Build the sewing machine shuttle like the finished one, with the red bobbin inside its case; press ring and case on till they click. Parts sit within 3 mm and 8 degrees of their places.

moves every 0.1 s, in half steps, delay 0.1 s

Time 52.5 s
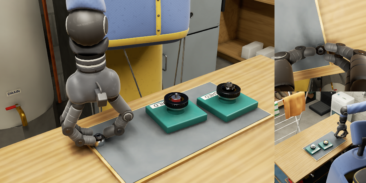C530 R476621410500600500404500473018t500478658i515519660m485520660e382492442

Rt500500499i500498498m500500499
Rt500503498i500498498m500499498
Ri500498499
Rt500502499i500499500m500499500
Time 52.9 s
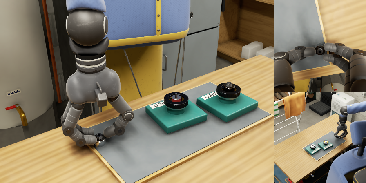C530 R476621410500600500404500473018t500477658i515517660m485518659e382492442

Rt500503499i500498500
hold
Rt500504499i500496499m500497499
hold
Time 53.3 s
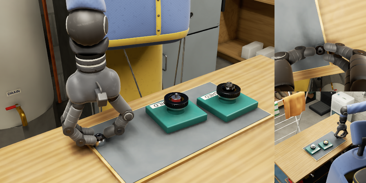C530 R476621410500600500404500473018t500478658i515518660m485518660e382492442

Rt500504498
R504490505
R512476509
R529462515t500505498
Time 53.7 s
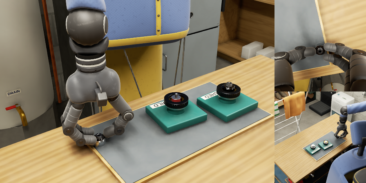C530 R476621410500600500404500473017t500478659i515517660m485518660e382492442

R552452528i500496498
R571450536e547470489
R583452542i500495498m500496499e557468486
R587458544e562472485
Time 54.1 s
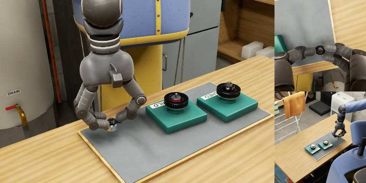C530 R488611416500600500404500473017t500478659i515517660m485518660e392484441

R587464544e563478484
R587466544m500496498e566480484
R588468546t500506497e569480485
R588476546e572484485
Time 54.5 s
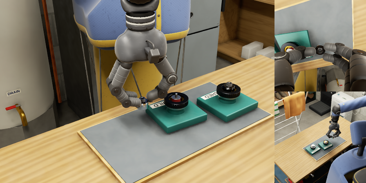C530 R503604424500600500404499473017t500478659i515517660m485518660e403480439

R588484546e573490484
R571500536e561504484
R541520521e535518483
R515526509e512522486
